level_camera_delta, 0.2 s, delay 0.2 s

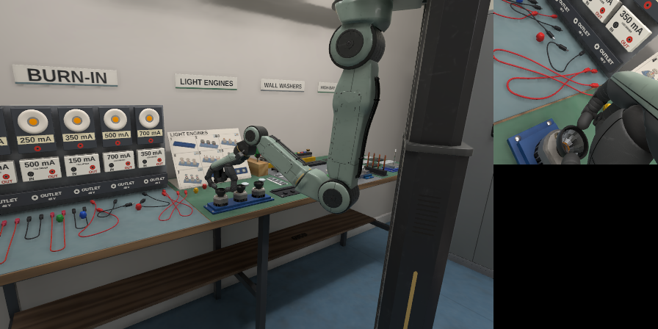R -93 361 1023, -4 100 3, -89 -5 45, 21, tips 22 28 129, 23 83 130, 8 54 76, -13 51 68. Base. Camera 1233, 0 24 97, 100 -2 0

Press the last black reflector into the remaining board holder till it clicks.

R501496499500500500485t501516494i503484494m500499501r500499500
